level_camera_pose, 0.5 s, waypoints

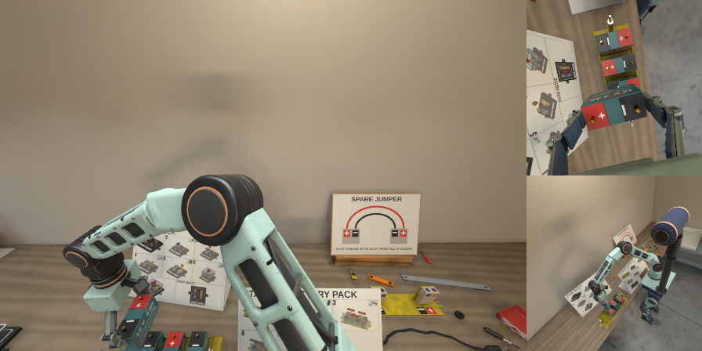R -364 585 271, 1 100 0, 5 0 -100, 109. Base. Camera 797, 0 44 90, 100 0 0
R409646318501600500505500400109 B500500500

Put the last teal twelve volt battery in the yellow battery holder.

R393654309500600500501500400098
